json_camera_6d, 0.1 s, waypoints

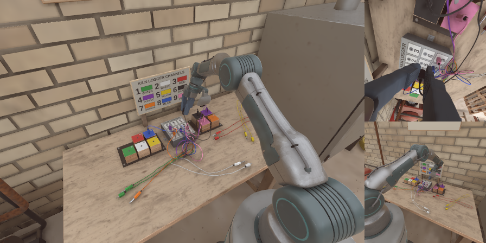R 20 -54 1009, -29 86 42, 53 51 -67, 12. Base. Camera 760, -3 -77 -64
{"arm": {"position": [0.020, -0.054, 1.009], "rotation": [0.794, -0.032, 0.608, 0.535, 0.513, -0.672], "gripper": 0.012}, "base": [0.000, 0.000, 0.000]}

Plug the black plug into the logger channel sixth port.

{"arm": {"position": [0.020, -0.038, 1.022], "rotation": [0.794, -0.032, 0.607, 0.535, 0.512, -0.672], "gripper": 0.000}, "base": [0.001, -0.001, 0.000]}
